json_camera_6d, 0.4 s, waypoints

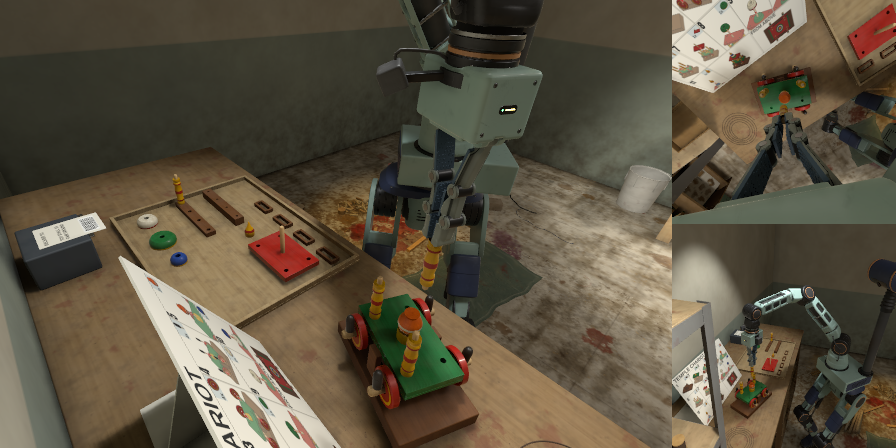R 123 2 442, -5 83 56, -36 -54 76, 7. Base. Camera 535, 4 -82 -56
{"arm": {"position": [0.123, 0.002, 0.442], "rotation": [-0.932, 0.168, -0.322, -0.361, -0.538, 0.762], "gripper": 0.007}, "base": [0.000, 0.000, 0.000]}

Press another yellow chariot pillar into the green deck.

{"arm": {"position": [0.155, 0.077, 0.450], "rotation": [-0.937, 0.161, -0.310, -0.347, -0.531, 0.773], "gripper": 0.000}, "base": [0.000, 0.001, 0.000]}
